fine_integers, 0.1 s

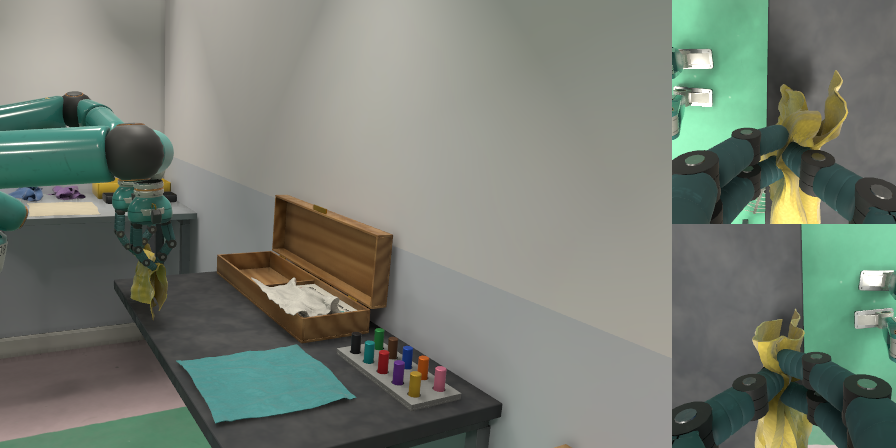R 435 -87 149, 7 2 -100, -100 0 -7, 0, tips 0 -8 146, 12 2 147, -12 4 146. L 431 81 145, 6 0 -100, 100 -1 6, 0, tips 0 8 146, 12 -5 147, -12 -5 148. Base. Camera 143 -1377 508, 49 85 -19, 87 -48 6
43478,-8677,14937,-21804,21761,-556,0,0,-769,14578,1152,236,14724,-1151,373,14597,43132,8117,14528,21961,21796,661,0,0,758,14593,1151,-516,14728,-1152,-512,14787,0,0,0

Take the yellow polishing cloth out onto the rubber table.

43041,-8997,14735,-21808,21832,-611,11,0,1870,13039,1152,-1943,13561,-1151,-1493,13600,42565,8292,14529,21955,21842,681,0,0,-1947,12967,1151,1663,13534,-1152,1769,13522,0,0,0
